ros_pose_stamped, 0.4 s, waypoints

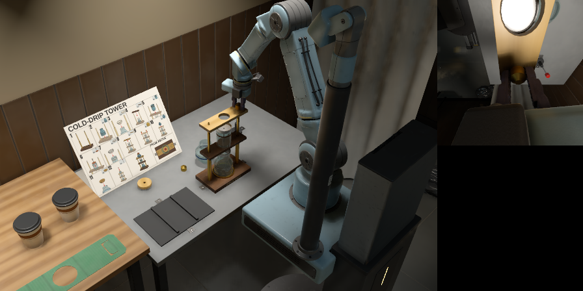R 488 -84 308, 0 1 -100, 97 22 1, 24. Base. Camera -513 946 1285, 57 -52 -63, -67 -74 0
pose: {position: {x: 0.4882, y: -0.0837, z: 0.3075}, orientation: {x: -0.623, y: -0.783, z: -0.004, w: 0.000}}
gripper: {position: 0.0240}
base: {forward: 0.0000, left: 0.0000, turn_left: 0.000}

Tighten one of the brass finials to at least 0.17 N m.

pose: {position: {x: 0.4903, y: -0.0724, z: 0.3075}, orientation: {x: -0.893, y: -0.450, z: 0.000, w: 0.004}}
gripper: {position: 0.0000}
base: {forward: 0.0001, left: -0.0002, turn_left: 0.000}
